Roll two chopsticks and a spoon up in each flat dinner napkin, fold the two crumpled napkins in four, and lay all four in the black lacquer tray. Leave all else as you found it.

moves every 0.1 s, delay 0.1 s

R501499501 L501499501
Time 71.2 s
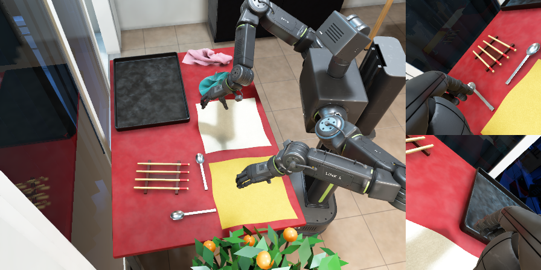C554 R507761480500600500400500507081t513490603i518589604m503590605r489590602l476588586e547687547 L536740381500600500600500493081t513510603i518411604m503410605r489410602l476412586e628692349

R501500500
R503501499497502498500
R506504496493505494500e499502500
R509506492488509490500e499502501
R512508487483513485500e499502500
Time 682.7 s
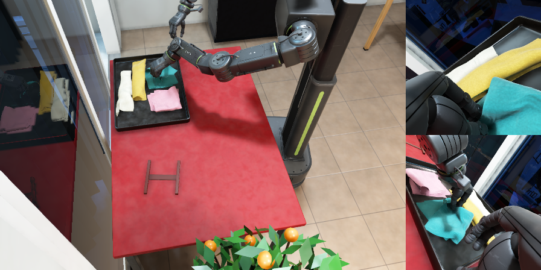C554 R465760596498596473430479432030t512518604i520561605m505561605r491534556l482533550e547710655 L438780548484599503595514527000t512471605i519459605m507459606r492464547l482465542e515721495

L493498493501515500500e497495486
L493499493501514501500
L494500494501514500500
L494500494502512500500
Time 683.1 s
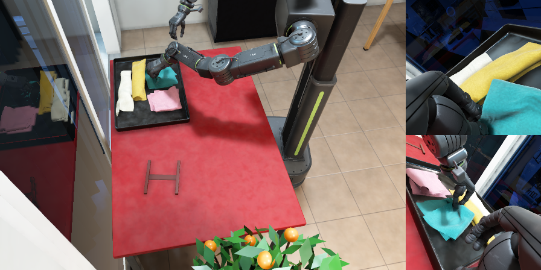C554 R465760596498596473430479432030t512518604i520561605m505561605r491534556l482533550e547710655 L435780546485599507598514511000t512471605i519459605m507459606r492464547l482465542e514719490

L495500495501511500500
L496500495501509501500
L497500496501508501500
L497500496501507500500
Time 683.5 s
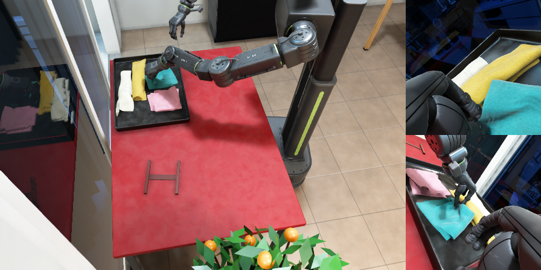C554 R465760596498596473430479432030t512518604i520561605m505561605r491534556l482533550e547710655 L433780545486599510599514498000t512471605i519459605m507459606r492464547l482465542e514719487

L498500497501505500500
L499499497500504500500
hold
L501499499500501500500
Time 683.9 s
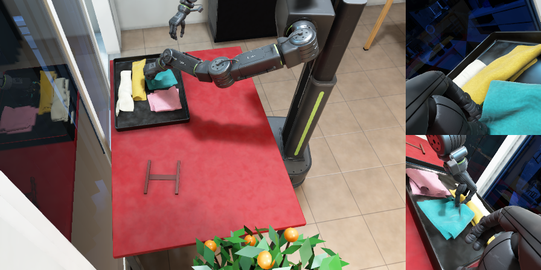C554 R465760596498596473430479432030t512518604i520561605m505561605r491534556l482533550e547710655 L432780544487599511599514492000t512471605i519459605m507459606r492464547l482465542e514719487

hold
hold
hold
L500501499500500502500
L498502499500500504500t501489496i500503498m498502497r500501501l500500501
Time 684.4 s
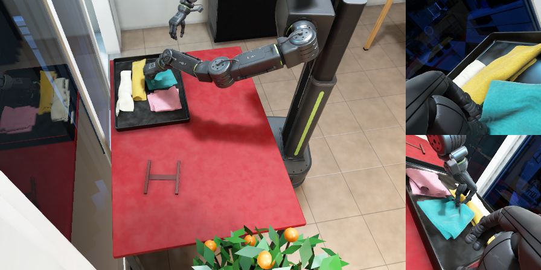C554 R465760596498596473430479432030t512518604i520561605m505561605r491534556l482533550e547710655 L432780544487599512599514492000t512471605i519459605m507459606r492464547l482465542e514719487

L497503499501500505500t501498498i501492501m499494499r500502505l501501503
L497502498501500506500t501505499i501488500m499487499r500501505l501502506
L496501498501500506500t501507500i500486501m499487500r500501507l500501504
L496499497500500506500i499492500
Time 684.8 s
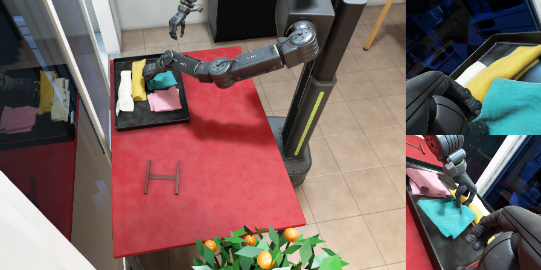C554 R465760596498596473430479432030t512518604i520561605m505561605r491534556l482533550e547710655 L431781544482598512598519492008t513472604i520451605m506451605r492465551l482467547e515720487

L495498498500500506500t500503500m500497500r500501503l500500501
L495497498501500506500l500500501
L495496498501500506500l500500501
L495494498501500506500l500500501
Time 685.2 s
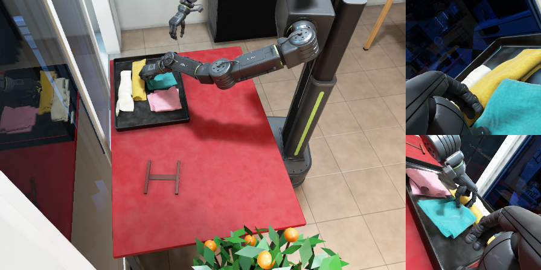C554 R465760596498596473430479432030t512518604i520561605m505561605r491534556l482533550e547710655 L428781544475596513596526492018t513476604i519445605m505445605r492466555l482467548e515722487

L495492497
L496489498
L498485497500500501500
L501482497l500500501
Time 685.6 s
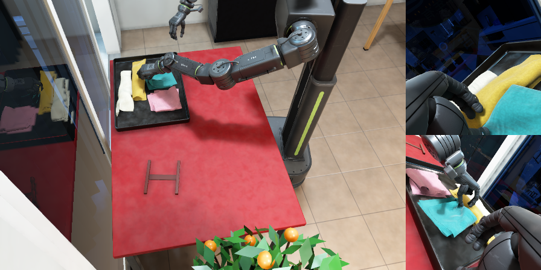C554 R465760596498596473430479432030t512518604i520561605m505561605r491534556l482533550e547710655 L426778543471595513595530492018t513476604i519445605m505445605r492467555l482467549e515721487

L505478495501501500500e496488484
L511475493502502499500
L520469485503503498500l501501500
L530466478504504497500
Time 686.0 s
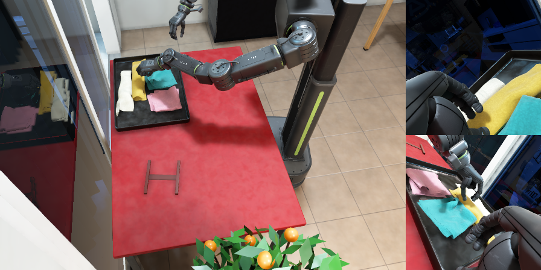C554 R465760596498596473430479432030t512518604i520561605m505561605r491534556l482533550e547710655 L428771542471595515595530491018t513476604i519445605m505445605r492467555l482467550e514717478

L538466470503504498500
L543470465503504498500
L546476461502504498500e521485441
L546481460502504498500
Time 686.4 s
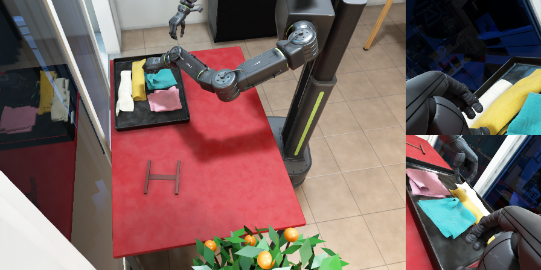C554 R465759596498596473430479432030t512518604i520561605m505561605r491534556l482533550e547710655 L440760532474595519595529488018t513476604i519445605m505445605r492467555l482468550e519713457

L544485461501504498500
L541489463501504499500
L535492468
L529494473500503499500
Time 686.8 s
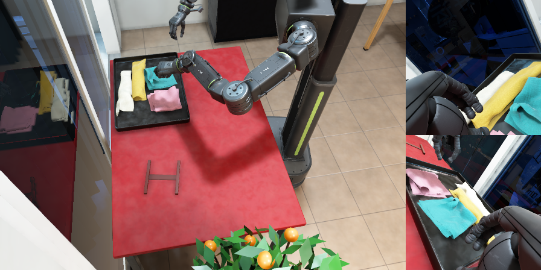C554 R465759596498596473430479432030t512518604i520561605m505561605r491534556l482533550e547710655 L454755519475595521595528485018t513476604i519445605m505445605r492467555l482468550e529709440

L522496480
L516497486500502499500
L510499492
L505499496
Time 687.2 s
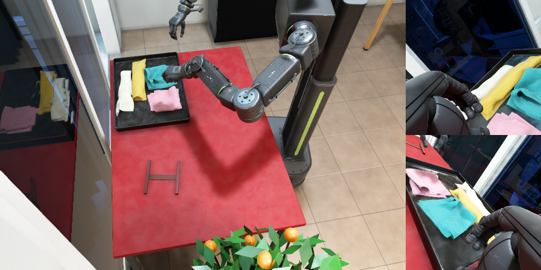C554 R465759596498596473430479432030t512518604i520561605m505561605r491534556l482533550e547710655 L462753512477595522595527482018t513476604i519445605m505445605r492467555l482468550e535707434

hold
hold
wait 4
L500499501
hold
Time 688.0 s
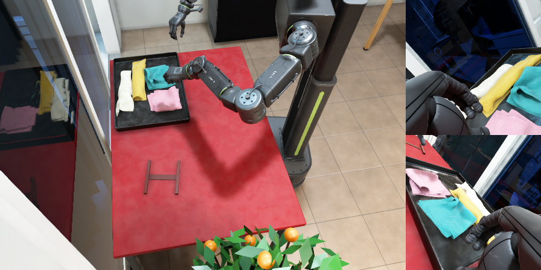C554 R465759596498596473430479432030t512518604i520561605m505561605r491534556l482533550e547710655 L462753511477595522595527482018t513476604i519445605m505445605r492467555l482468550e535707434

hold
hold
L498500504
L494500509500499499500
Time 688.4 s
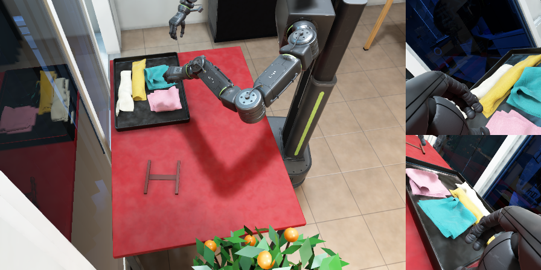C554 R465759596498596473430479432030t512518604i520561605m505561605r491534556l482533550e547710655 L462753512477595522595527482018t513476604i519445605m505445605r492467555l482468550e535707434

L489501516499498498500
L484501522499497498500
L482503526498497498500e475502529
L480503527498496498500
